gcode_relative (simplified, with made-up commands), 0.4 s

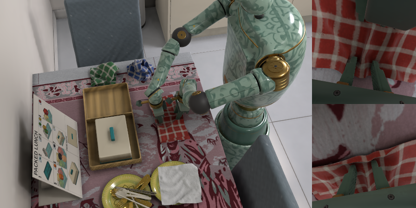R 483 27 15, -13 0 -99, 2 -100 0, 31. L 392 24 17, 23 0 -97, 1 -100 0, 30. Base. Camera 697 1174 1629, -10 -61 -79, -98 19 -1

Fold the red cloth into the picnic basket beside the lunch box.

T1 G91 G1 X0.1 Y0.2 Z-0.1 A0.0 B0.0 C0.0 S40.2
T2 G91 G1 X0.0 Y0.0 Z0.0 A0.0 B0.0 C0.0 S40.3
